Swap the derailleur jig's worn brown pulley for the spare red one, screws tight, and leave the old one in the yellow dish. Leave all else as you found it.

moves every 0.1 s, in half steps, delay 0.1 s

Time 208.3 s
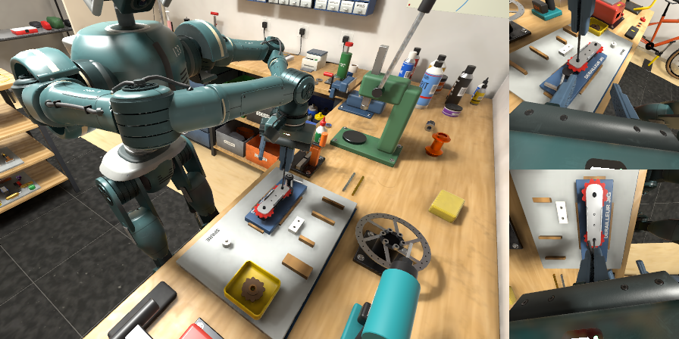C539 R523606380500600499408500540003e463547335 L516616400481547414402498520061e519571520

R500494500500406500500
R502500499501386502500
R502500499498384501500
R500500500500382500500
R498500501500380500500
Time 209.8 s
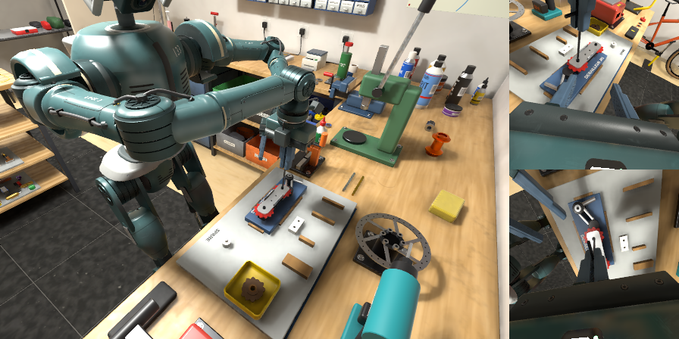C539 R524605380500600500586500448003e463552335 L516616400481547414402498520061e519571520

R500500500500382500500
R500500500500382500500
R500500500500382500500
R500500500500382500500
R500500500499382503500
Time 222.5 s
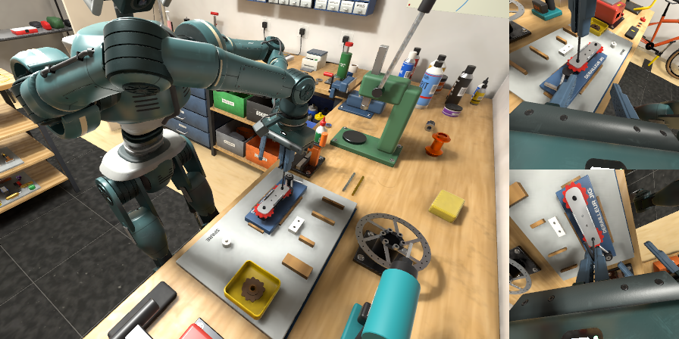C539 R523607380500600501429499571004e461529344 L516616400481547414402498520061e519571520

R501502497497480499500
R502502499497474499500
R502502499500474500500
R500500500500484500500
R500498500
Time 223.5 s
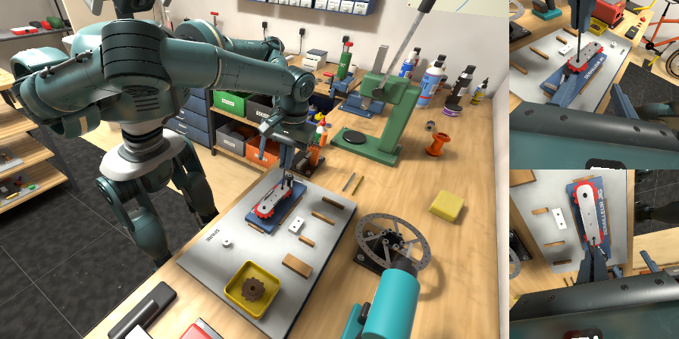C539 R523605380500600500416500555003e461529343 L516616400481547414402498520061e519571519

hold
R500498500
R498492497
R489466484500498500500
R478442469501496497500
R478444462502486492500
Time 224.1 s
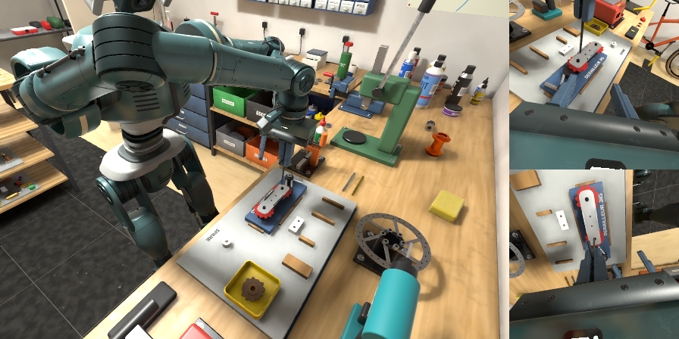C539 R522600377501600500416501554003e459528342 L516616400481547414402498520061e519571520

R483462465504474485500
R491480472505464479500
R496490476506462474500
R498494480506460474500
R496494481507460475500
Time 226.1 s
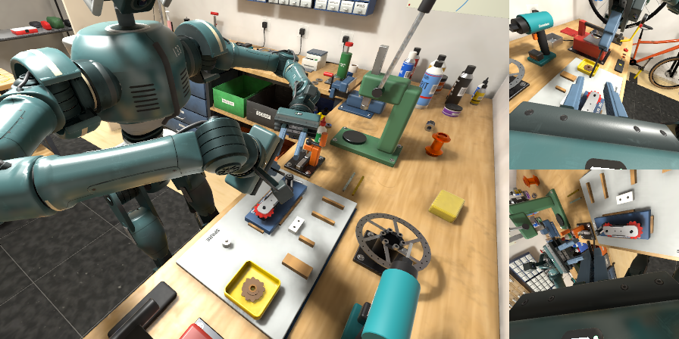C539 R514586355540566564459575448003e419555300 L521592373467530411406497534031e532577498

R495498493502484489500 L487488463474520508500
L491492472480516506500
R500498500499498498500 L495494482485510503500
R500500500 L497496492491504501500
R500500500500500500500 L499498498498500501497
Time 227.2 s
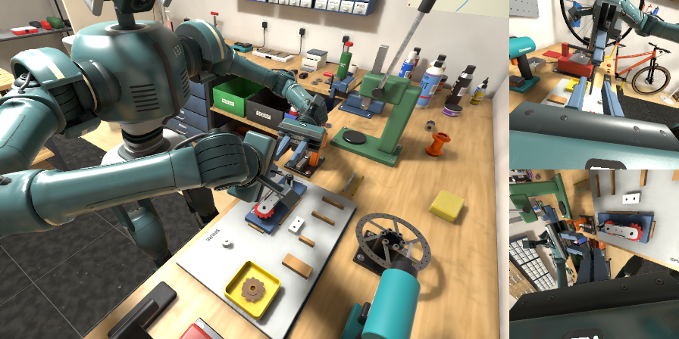C539 R513586353538562569470578446003e418559300 L519590365453510413412499548028e531592486

L484506467
L486506469502500499500
L486504473
L488502479
L492502488
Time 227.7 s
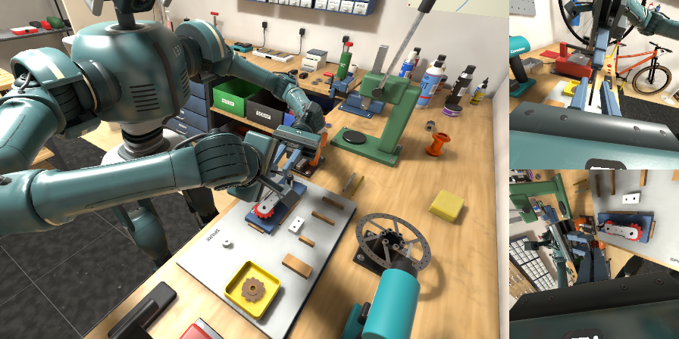C539 R513586353538562569470578446003e419559300 L515591358452511413412499548023e532592480

hold
hold
L500498500500500500478
hold
L500500500
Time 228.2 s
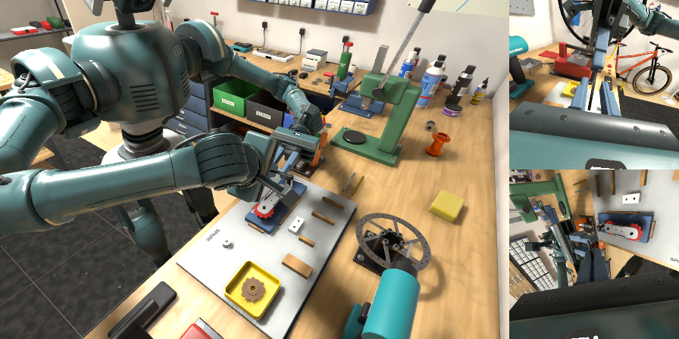C539 R513586353538562569470578446003e418559300 L514591356452511413412499548017e532593478

hold
hold
hold
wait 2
R502500499500500500521
hold
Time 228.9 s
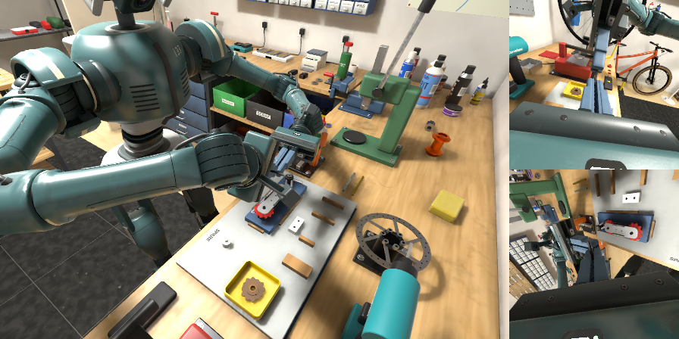C539 R513586353537562569470578446003e419559300 L514591356452511413412500548003e532593478

R500500500
hold
hold
hold
R495494493
R489484481
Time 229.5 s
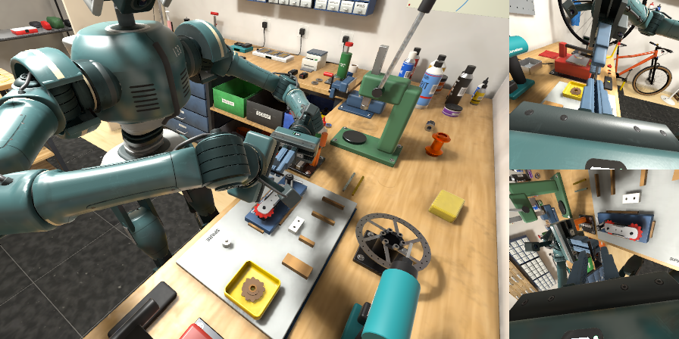C539 R513586353537562569470578446024e419559300 L514591356452511413412499548003e532593478

R480468465
R468454447e465480492
R454450434500500500526e450476491
R443460432e443484491
R436470435500500500500e438498492 L502504496502502499500
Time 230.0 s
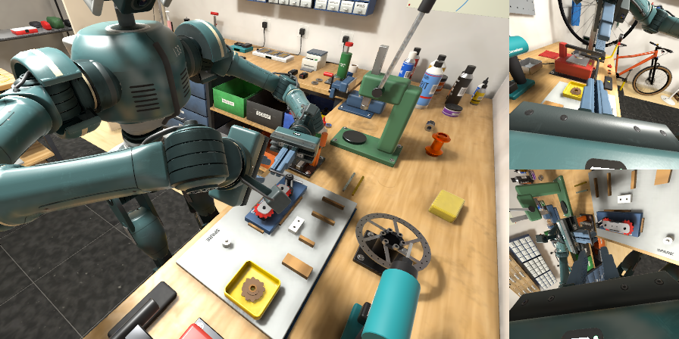C539 R506577342537562569470578446027e411555298 L514591356452511413412499548003e532593478

R431476436e438500494 L509512492508502497500
R438484446 L513526484514502493500
R453488460 L520538476523504487500
R472492478 L528546471527504483500
L530550469529504482500
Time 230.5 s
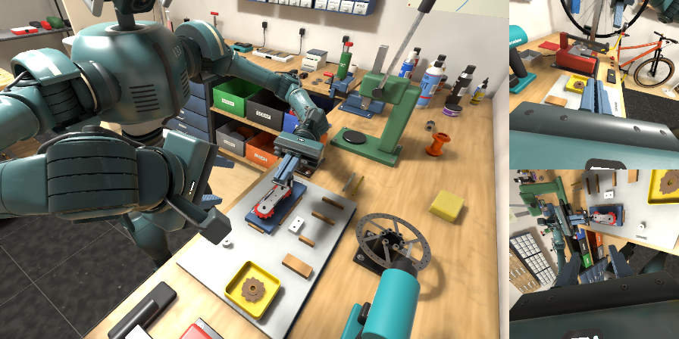C539 R489570326538562569470578446050e396555297 L516596353451522416413499550003e534589473

L529552468531504481500
L530552469531504481500
L530550469530504479500
L530548469530504479500
L528548473527504483500
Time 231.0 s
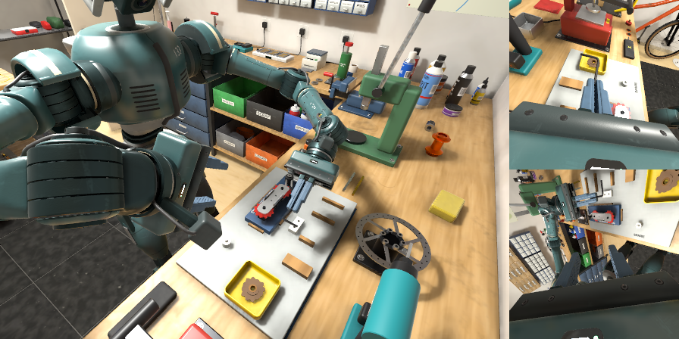C539 R488570325537562569470578445050e395555297 L524611344454553429416500554003e536580457

L525552476524504486500
L517554483516502489500
L509554492510502493500
R500500500 L503550498
L502546499e491514494
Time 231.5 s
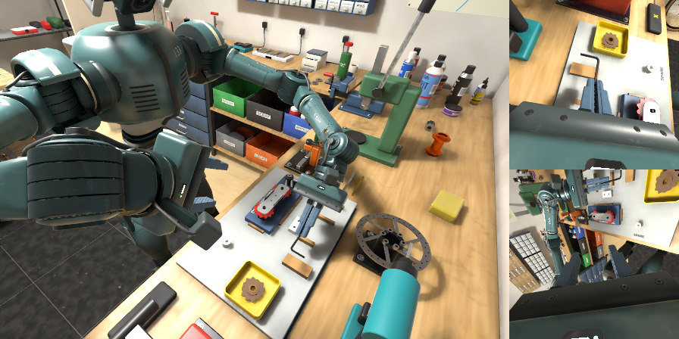C539 R488570325537562569470578445050e395555297 L530625339459570442418499557003e533578443

L500532500
hold
hold
hold
hold
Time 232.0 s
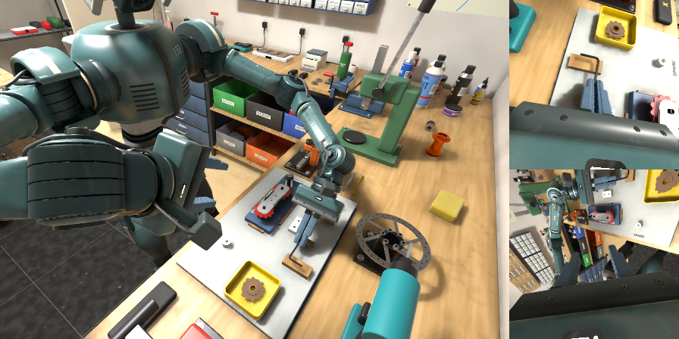C539 R488570325537562569470578445050e395554297 L530632339459571442418499557003e532581441

L502506499
L502514499
L502514499
L502510499
hold
hold
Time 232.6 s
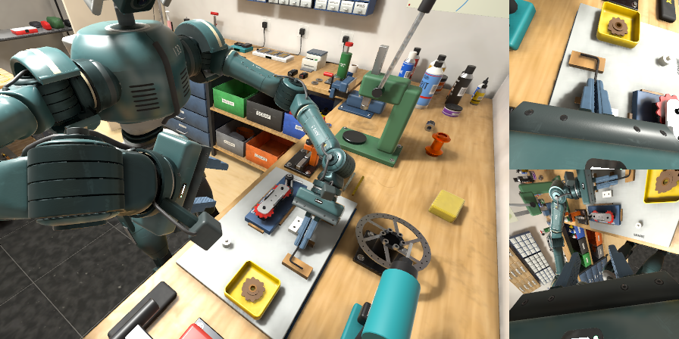C539 R488570325537562569470578446050e395554297 L530634339459570442418499557003e531582441

hold
L500502500
L500504500
hold
hold
hold
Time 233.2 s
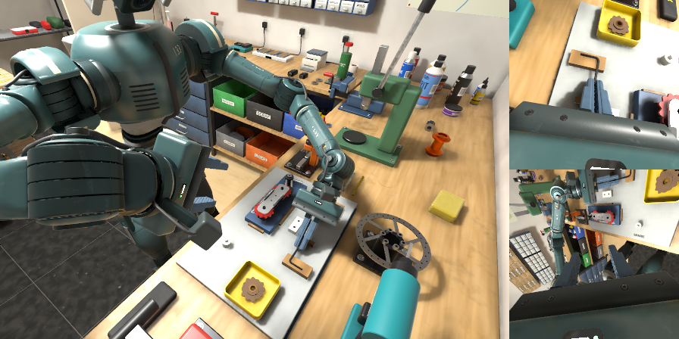C539 R488570325537562569470578445050e395554297 L530635338459570442418499557003e531582441

L500500500502500499521
hold
hold
hold
hold
hold
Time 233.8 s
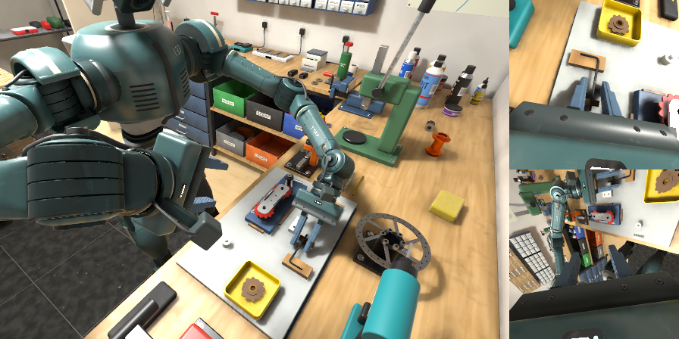C539 R488570325537562569470578446050e395554297 L530635338459571443418499557024e531582440

L501492502
L503480505
L506462513500498500526
L510444522
L512436535
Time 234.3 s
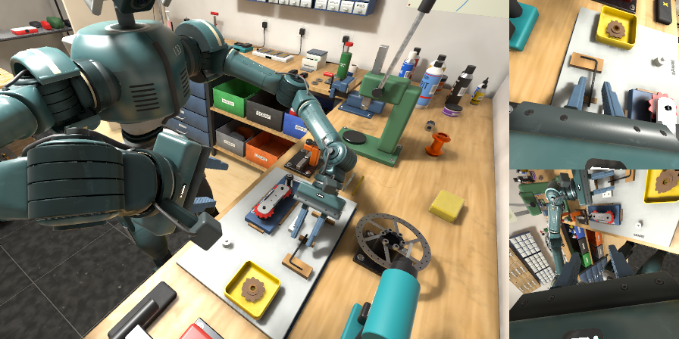C539 R488570325537562569470578446050e395554297 L531629340460571442418499557033e532580442

L514432549
L514436556
L514436556
L511446548
L508464533
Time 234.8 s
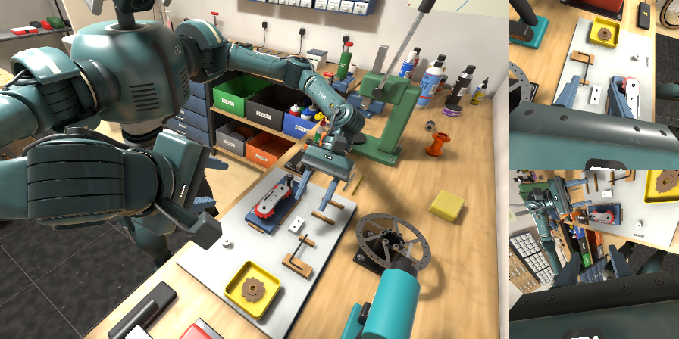C539 R488570325537562569470578446050e395554297 L535611354460571442417499556050e538571457

L505480518
L502492506
hold
hold
hold
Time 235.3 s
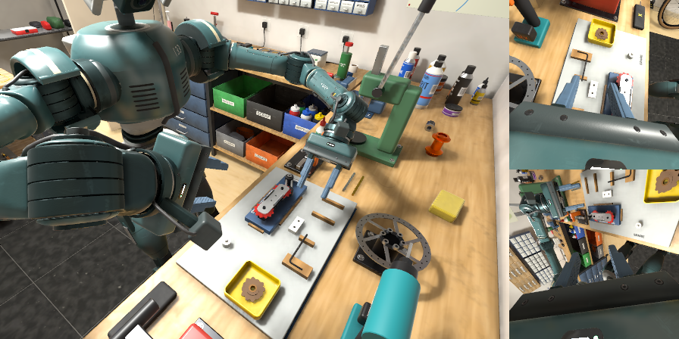C539 R488570325537562569470578446050e395554297 L536608357460571442418499557050e539569461

hold
hold
hold
hold
hold
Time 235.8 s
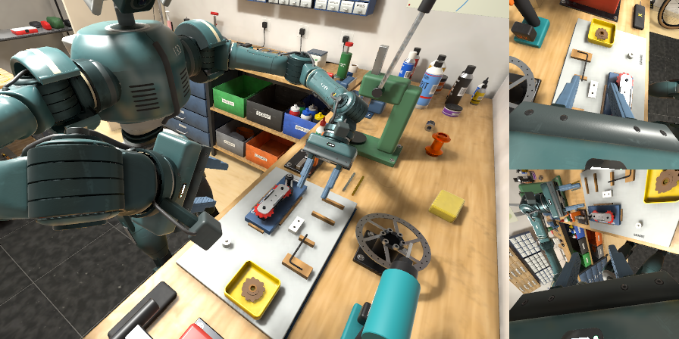C539 R488570325537562569470578445050e395554297 L536608357460571442418499557050e539569461

done
